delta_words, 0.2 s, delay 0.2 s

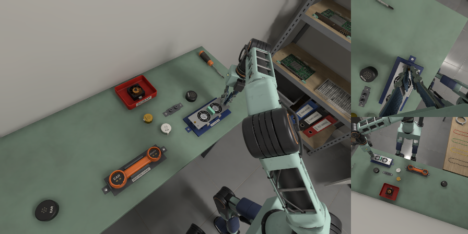R 331 667 520, 0 100 0, 98 0 -19, 8. Base. Camera 722, 13 84 52, 99 -15 0

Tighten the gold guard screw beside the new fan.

R right 1 ccw 12 open 10 B500500500
